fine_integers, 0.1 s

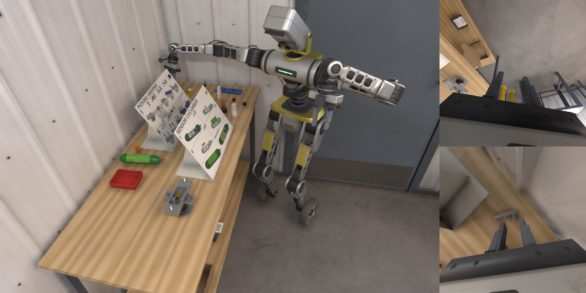R 206 -771 954, 32 -3 -95, -8 -100 0, 27. L 426 332 1183, 31 9 -95, 10 99 13, 39. Base. Camera 1361 687 1883, -56 -53 -63, -64 77 -7
20570,-77136,95398,30836,-1177,5093,2741,42614,33154,118265,1742,28209,1599,3877,0,0,0

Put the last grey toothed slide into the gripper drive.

20483,-77164,92760,30912,-247,5397,2741,42626,33163,118257,1742,28213,1601,3877,-1,0,-2
